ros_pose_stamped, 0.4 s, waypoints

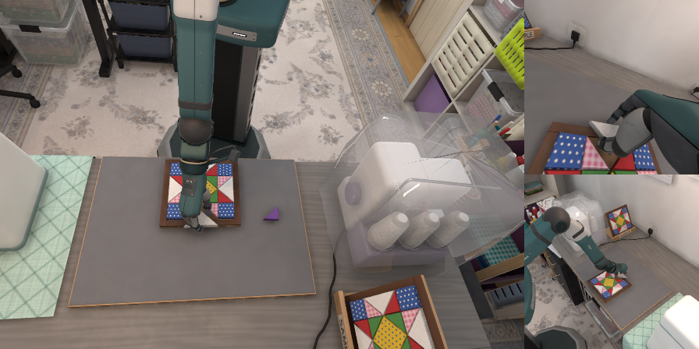R 620 161 43, 3 26 -96, 99 -10 0, 15, tips 15 25 124, 16 67 125, 6 44 68. Base. Camera 937 280 782, -56 -1 -83, -23 96 14
pose: {position: {x: 0.6196, y: 0.1613, z: 0.0431}, orientation: {x: -0.736, y: -0.664, z: -0.098, w: 0.089}}
gripper: {position: 0.0153}
thumb: {thumb_x: 0.0155, thumb_y: 0.0253, thumb_z: 0.1239}
index: {index_x: 0.0156, index_y: 0.0671, index_z: 0.1255}
middle: {middle_x: 0.0065, middle_y: 0.0440, middle_z: 0.0683}
base: {forward: 0.0000, left: 0.0000, turn_left: 0.000}

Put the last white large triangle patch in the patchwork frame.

pose: {position: {x: 0.6196, y: 0.1613, z: 0.0430}, orientation: {x: -0.735, y: -0.665, z: -0.099, w: 0.090}}
gripper: {position: 0.0199}
thumb: {thumb_x: 0.0155, thumb_y: 0.0217, thumb_z: 0.1241}
index: {index_x: 0.0155, index_y: 0.0706, index_z: 0.1258}
middle: {middle_x: 0.0064, middle_y: 0.0439, middle_z: 0.0686}
base: {forward: 0.0002, left: 0.0000, turn_left: 0.000}
